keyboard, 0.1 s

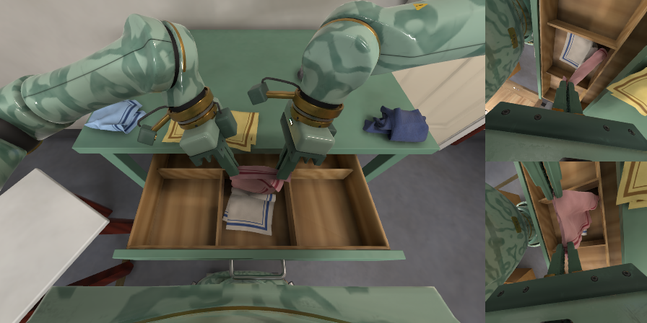R 78 321 165, -19 94 -27, 0 27 96, 8. L -20 317 169, 38 89 -26, 1 28 96, 3. Base. Head 0 60. Camera 1186, 0 87 50, 100 0 0

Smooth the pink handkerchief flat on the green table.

R> r5 w11 i1 x4 L> a1 r6 w11 i1 x3
